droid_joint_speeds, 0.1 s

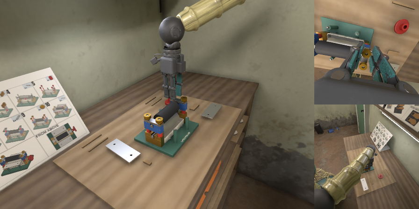R joints 127 47 41 102 -69 -67 -124, 745 -323 145, -1 0 -100, -27 -96 0, 27. Torso joints 608. Base. Camera 519 302 464, 38 -79 -48, -91 -40 -5

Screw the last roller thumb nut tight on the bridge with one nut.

[0.01, 0.02, 0.00, 0.02, -0.02, 0.04, -0.01, 0.91, 0.000, 0.000, 0.000, 0.00]
